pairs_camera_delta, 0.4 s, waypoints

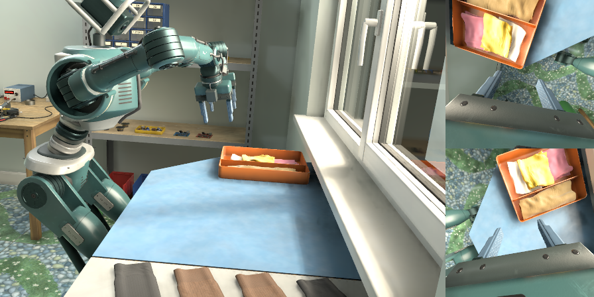R -15 -99 1416, 14 86 50, 98 -4 -21, 72. L 1 -156 1626, 12 97 21, -99 11 2, 73. Base. Camera 1242, 6 -96 -28

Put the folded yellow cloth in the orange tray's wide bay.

R: position x=-41 y=+7 z=-64 rotation rx=-3.0 ry=+4.4 rz=+2.7 grip=+15 | L: position x=-41 y=-13 z=-2 rotation rx=+0.8 ry=-2.3 rz=-0.8 grip=+18 | base forward=+0 left=+0 turn_left=+0.0
